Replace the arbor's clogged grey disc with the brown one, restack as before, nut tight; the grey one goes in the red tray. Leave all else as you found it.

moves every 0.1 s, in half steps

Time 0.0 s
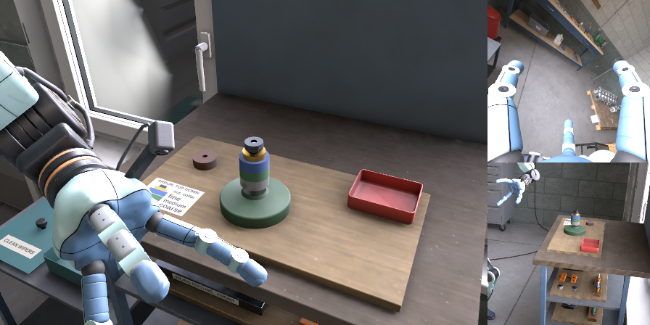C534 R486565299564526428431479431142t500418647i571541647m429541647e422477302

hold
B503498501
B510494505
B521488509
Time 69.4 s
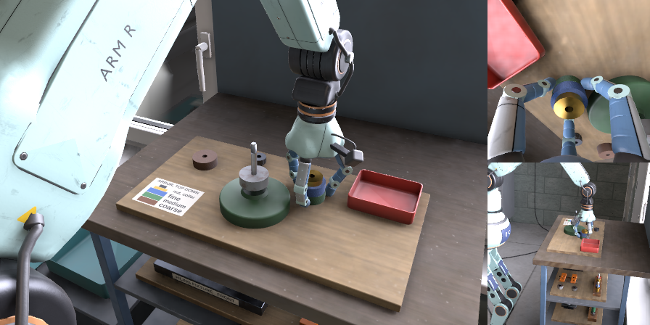C534 R527613399500600500400500496045t500469646i526515646m474516646e494491345

Rt500497500i503501500m497501500
R500502500t500495500i504502500m496502500
Rt500492500i508505500m493504500
Rt500495500m493504500
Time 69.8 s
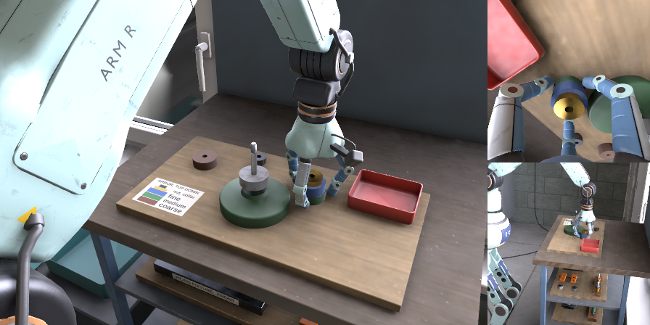C534 R527613399500600500400500496055t500463646i530517646m471518646e494491346

R500498500m493504500
R500486500i504502500m494502500
R500470500i501500500m499500500
R500456500i499500500
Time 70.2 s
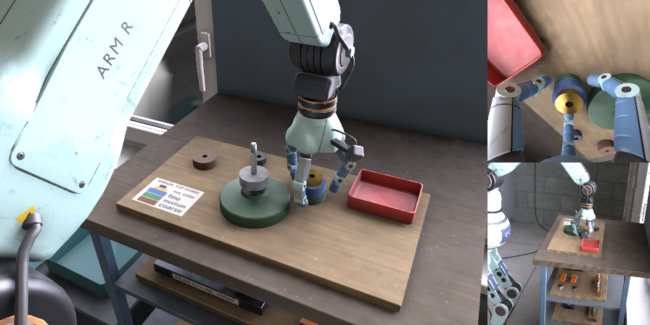C534 R527611399500600500400500496065t500461646i536520646m464521646e493489344

R498446500m502499500
R484432497
R467422494
R447420490
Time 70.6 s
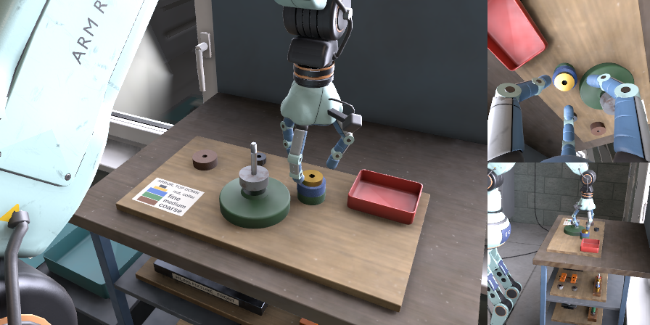C534 R524595398500600500400500496064t500461646i535520646m465520646e488481338

R431424487
R423434485
R421444485
R437466488500498500500
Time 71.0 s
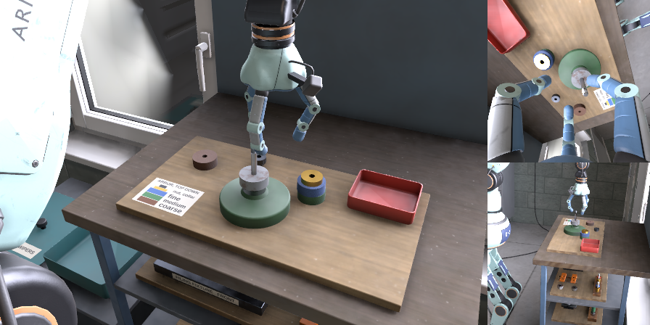C534 R508580395500600500400500496064t500461646i535520646m465520646e477471329

R457486492
R476498496
hold
hold
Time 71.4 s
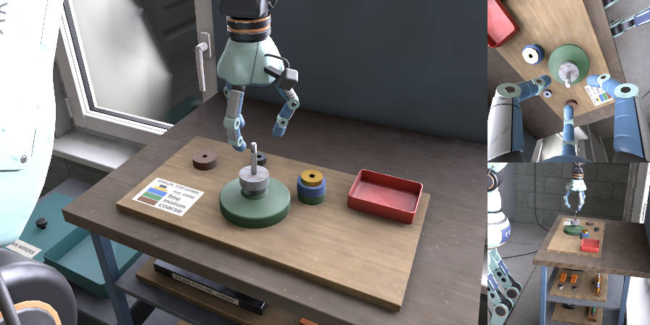C534 R502579393500600500400500496064t500461646i535520646m465520646e474468326

hold
R500516502
R500534502
R500548502
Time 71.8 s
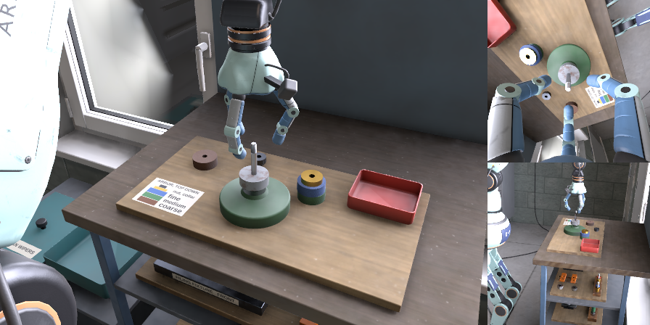C534 R501584394500600500400500496063t500461646i535520646m465520646e475470328

R500554500500502500500
R498558500
R500556500t500504500i496497500m504498500
R500548500
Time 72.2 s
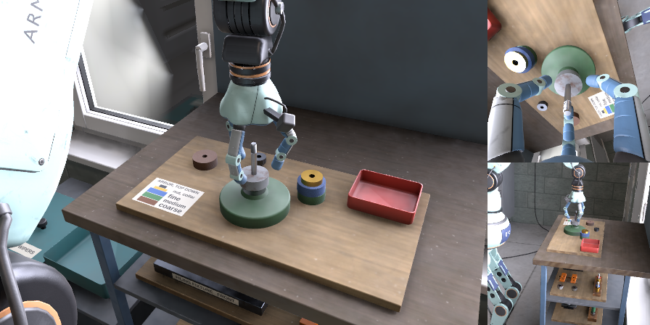C534 R501596394500600500400500497059t500463646i533519646m467519646e477474334

R500536500t500504500
R500518500t500504500i496498500m504498500
R500506500500498500500t500504500i496498500m504498500
R500500500t500504500i496498500m504498500
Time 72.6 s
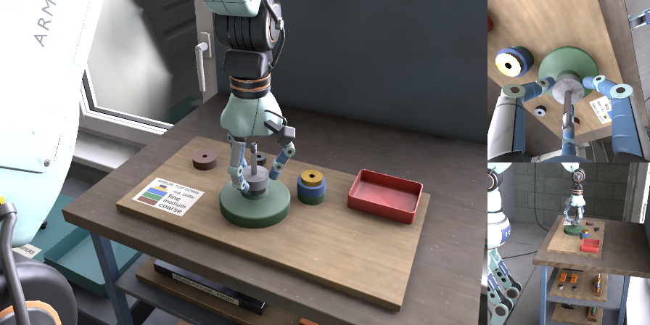C534 R501599394500600500400500496050t500467646i528516646m472517646e478476336

Rt500499500i496498500m503498500
Ri496498500m503498500
Ri501500500m501499500
Rt500506499i495497498m505497498
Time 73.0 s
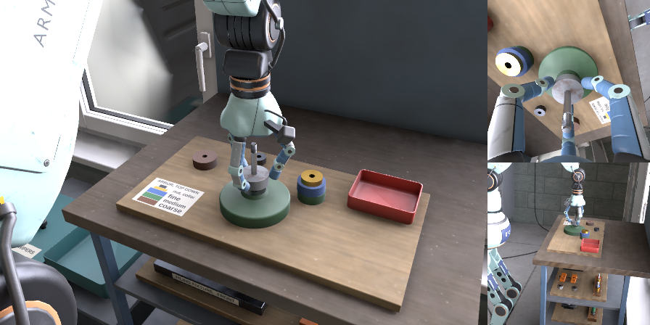C534 R501599394500600500400500496048t500466646i527516647m473515646e478476336

Rt500512497i488493496m512494496
Rt500515495i483490493m516491493
Rt500513496
Rm515491494
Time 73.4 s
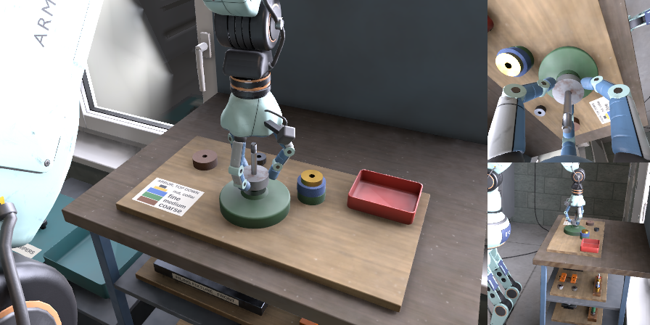C534 R501599394500600500400500496044t500469646i526515646m475515646e478476336

hold
hold
R500478500
R500456500
R498442500
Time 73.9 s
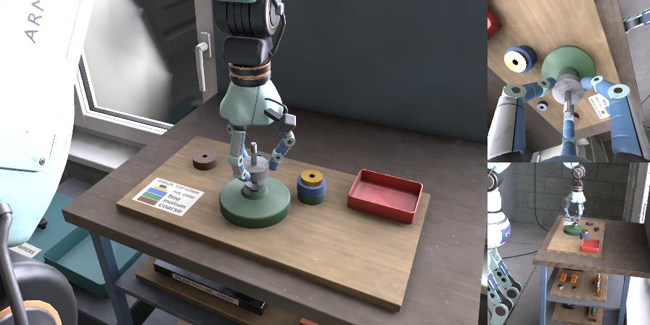C534 R501595394500600500400500496044t500469646i526515646m475515646e477474334

R500434500
R500432500
R502436500
R518452501i483492494
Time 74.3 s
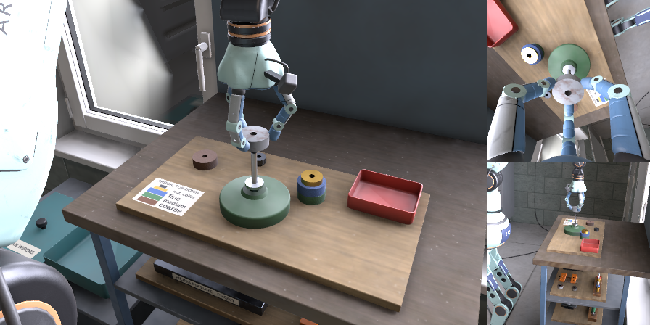C534 R501580394500600500400500496044t500468646i526515646m475515646e474469327

R541472500
R567498501
R587516502
R595530502
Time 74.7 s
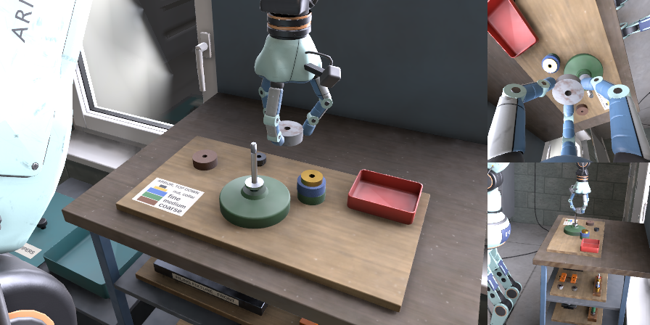C534 R517579394500600500400500496044t500469646i526515646m474515646e480471329

R596536500
R596540500
R593542501
R593546501
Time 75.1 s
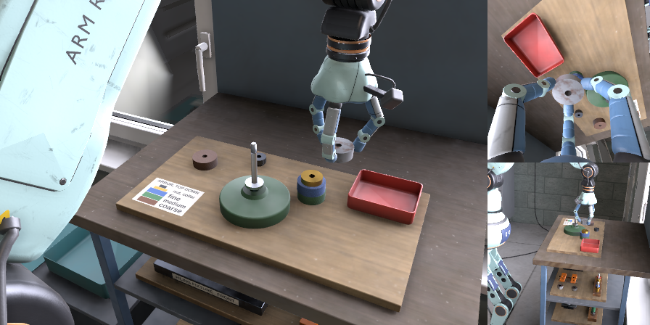C534 R538588395499600500400499495044t500469646i526515646m474515646e492480335

R592548499
R587548500
R577546500
R557540501
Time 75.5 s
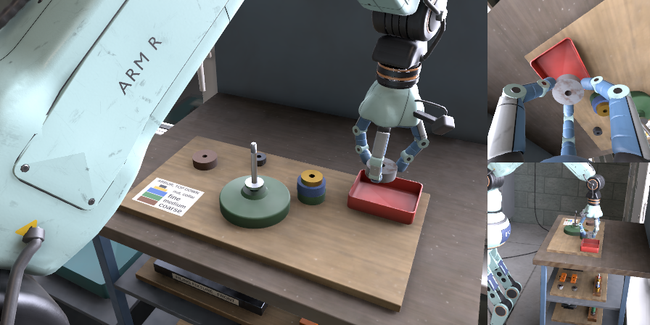C534 R556599395499600500400499496044t500469646i525515646m474515646e504492339

R536530501
R516514499
R504504499
hold
